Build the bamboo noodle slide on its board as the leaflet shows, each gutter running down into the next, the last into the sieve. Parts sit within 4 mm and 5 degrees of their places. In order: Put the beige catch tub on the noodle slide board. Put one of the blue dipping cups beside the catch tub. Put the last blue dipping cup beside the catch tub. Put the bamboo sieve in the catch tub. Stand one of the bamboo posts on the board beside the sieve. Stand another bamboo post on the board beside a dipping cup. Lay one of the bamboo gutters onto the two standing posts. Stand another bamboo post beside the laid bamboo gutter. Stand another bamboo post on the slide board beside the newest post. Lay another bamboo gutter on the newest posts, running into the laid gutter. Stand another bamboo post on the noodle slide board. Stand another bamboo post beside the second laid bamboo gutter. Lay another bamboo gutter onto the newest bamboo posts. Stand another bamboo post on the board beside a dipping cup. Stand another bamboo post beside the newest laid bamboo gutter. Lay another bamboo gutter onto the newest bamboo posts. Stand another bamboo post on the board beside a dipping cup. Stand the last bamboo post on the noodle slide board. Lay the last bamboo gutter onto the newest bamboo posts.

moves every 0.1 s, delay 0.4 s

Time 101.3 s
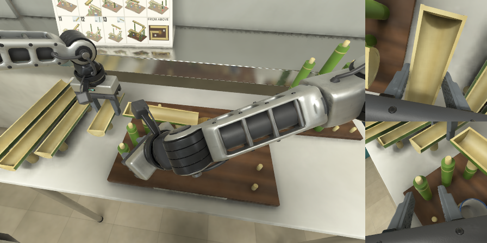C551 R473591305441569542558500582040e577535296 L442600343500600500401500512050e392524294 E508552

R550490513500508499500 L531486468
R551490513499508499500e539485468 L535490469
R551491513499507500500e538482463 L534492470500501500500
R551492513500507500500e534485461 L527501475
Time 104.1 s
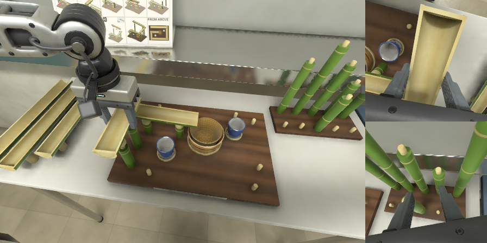C551 R631578343487569571598500518040e628522237 L463582316500600500401500515050e395516296 E508552

R500500500
R500501502
R499506507 L500502499499500500500
R498512513500501501500 L500504499
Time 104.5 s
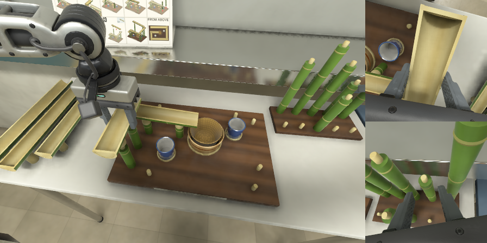C551 R633582348488570571599500517040e628523241 L463583316500600500401500515050e395516296 E508552

R497516517 L500506499
R497516517 L500508500
R498514515 L500508500
R498513512 L500509500
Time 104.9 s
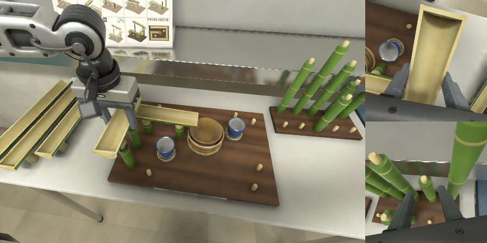C551 R632584350488569571599500516040e627524245 L463583316500600499401500515050e395517296 E508552

R498508507 L500510500
R499502503 L499509499
R501499501
L499508498
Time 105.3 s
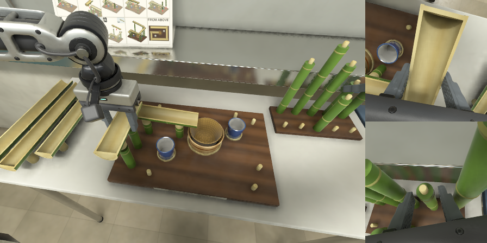C551 R631590357488569571599501516040e624527253 L463585316500600499401500515050e395518297 E508552

hold
hold
L499504498
L498499498
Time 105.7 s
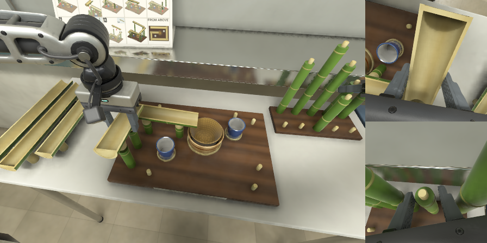C551 R631592358488569571599500516040e624528254 L464586316500600500401500515050e395518297 E508552

L499494498
L500490498
L500491499
hold
hold
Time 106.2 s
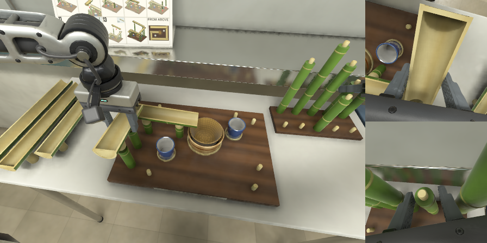C551 R631592358488570571599500516040e624527253 L463585316500600499401500515050e395518296 E508552

hold
L500500500502500500500
L501500500504500500500
L501499501506500500500
L500499501507500500500
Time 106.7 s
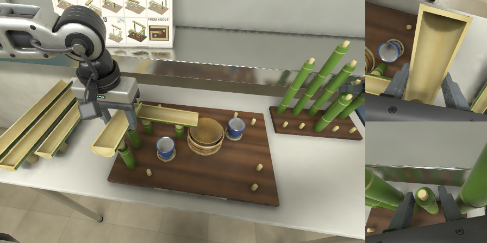C551 R631592358488569571599500516040e624527253 L463583316500600500401500515050e395517296 E508552

L500500500506500500500
L500500500505500500500
L500500501504500500500
hold
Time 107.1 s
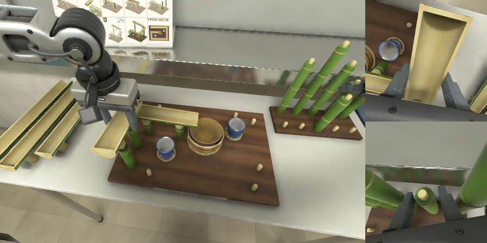C551 R631592358488569571599500516040e624527253 L463583316500600507401499515050e394517295 E508552

hold
L500502500
L500504500
L500506500501500500500
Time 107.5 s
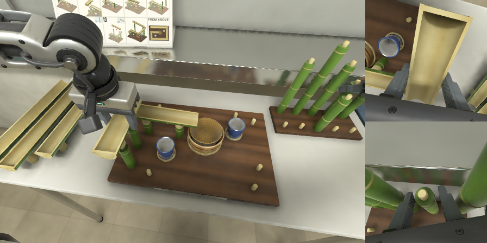C551 R631592358488569571599500516040e624527253 L463583316500599513401498515050e393517295 E508552

L500508500
L500508500
L499510500
L499512500
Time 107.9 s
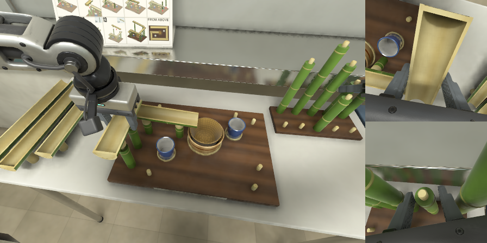C551 R631592358488569571599500516040e624527253 L463584316500599514401498515050e393518295 E508552

L499513499
hold
L498512499
hold
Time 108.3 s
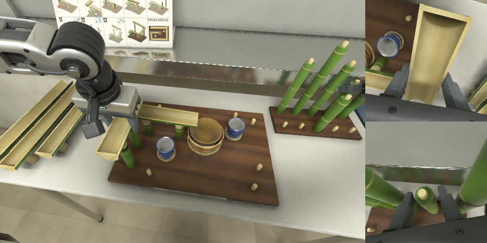C551 R631592358488569571599500516040e624528254 L463585317500599515401498515050e393518295 E508552

hold
L499498499
L499493499
L499489500
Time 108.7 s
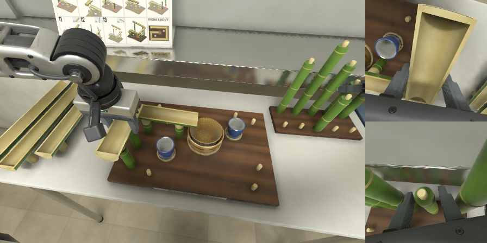C551 R631592358488569571599500516040e624527253 L464587316501599515401498515050e393519295 E508552

L500489499
L500493500
hold
hold
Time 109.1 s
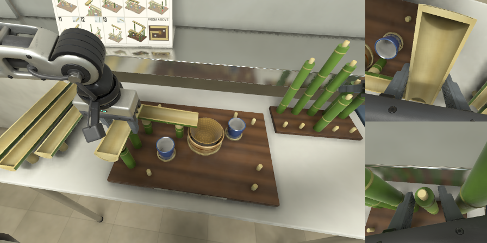C551 R631592358488569571599500516040e624527253 L463586316501599514401498515050e393518294 E508552

hold
L500500500501500498500
L500500500502500496500
L499500501503500494500
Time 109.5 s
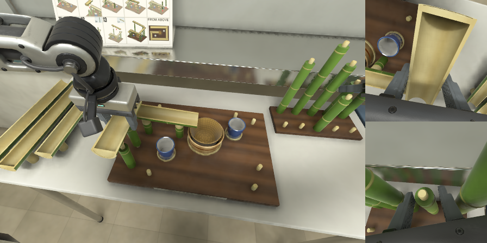C551 R631592358488569571599500516040e624527253 L463583316500599514401498515050e393518294 E508552

L500499501503500494500
hold
L500500500
hold
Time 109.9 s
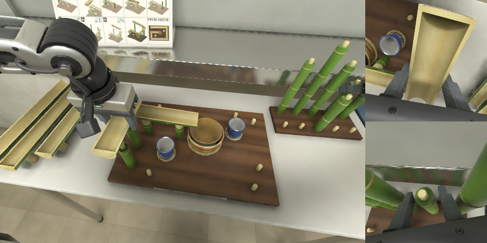C551 R631592358488569571599500516040e624527253 L463584316506598517401503515050e390519292 E508552

hold
L500500500500500499500
hold
L500501500
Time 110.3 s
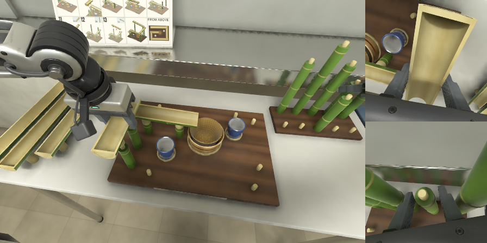C551 R631592358488569571599500516040e624527253 L463583316508598518401506515050e389519290 E508552

L501503500
L501506500e502498502
L501507500
L500508500
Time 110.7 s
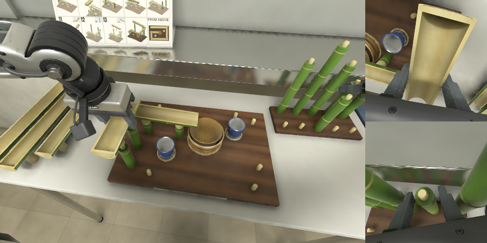C551 R631592358488569571599500516040e624527253 L463584316509598518401507515050e389519290 E508552

L500509499
L500509500
L500505500
L500502500
